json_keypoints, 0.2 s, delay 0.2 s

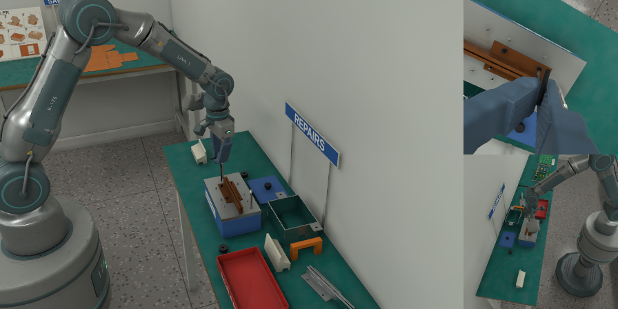R 521 216 183, -1 1 -100, -35 94 1, 3. Base. Camera 438 -901 898, 9 84 -53, 99 -13 -3
{"arm": {"points": [522.0, 215.0, 302.7, 524.7, 205.0, 182.6, 516.8, 226.3, 182.8]}, "base": [0.0, 0.0, 0.000]}

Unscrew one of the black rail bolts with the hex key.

{"arm": {"points": [522.4, 215.3, 305.5, 524.5, 206.4, 185.5, 517.5, 225.3, 185.6]}}
